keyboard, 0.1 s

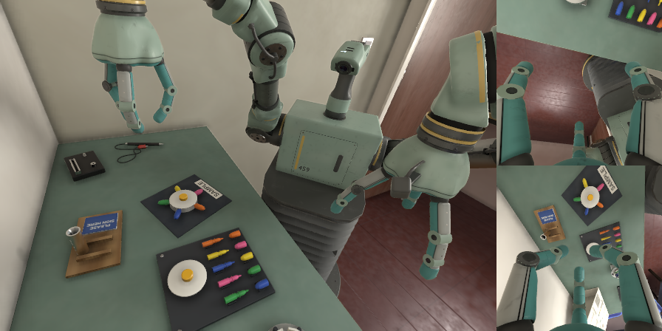R -164 176 375, 0 100 1, 92 0 -39, 38, tips 0 -27 147, 23 13 146, -23 13 146. L 255 269 261, 0 100 0, -94 0 35, 142, tips 0 82 147, 71 -41 147, -71 -41 147. Base. Camera 1324, 5 57 82, 100 -10 0

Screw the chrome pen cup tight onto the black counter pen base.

B 1 0 0.4
